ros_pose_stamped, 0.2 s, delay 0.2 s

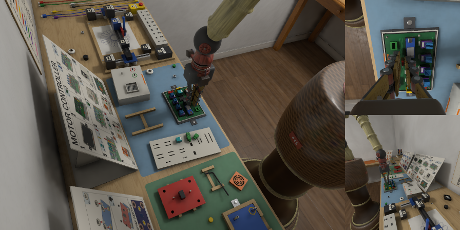R 487 -271 46, 1 0 -100, 99 13 1, 9. Base. Camera 788 252 755, -24 -54 -81, -96 28 10
pose: {position: {x: 0.4866, y: -0.2708, z: 0.0455}, orientation: {x: 0.661, y: 0.750, z: 0.002, w: 0.003}}
gripper: {position: 0.0089}
base: {forward: 0.0000, left: 0.0000, turn_left: 0.000}

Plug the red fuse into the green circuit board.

pose: {position: {x: 0.4866, y: -0.2708, z: 0.0409}, orientation: {x: 0.661, y: 0.750, z: 0.002, w: 0.003}}
gripper: {position: 0.0000}
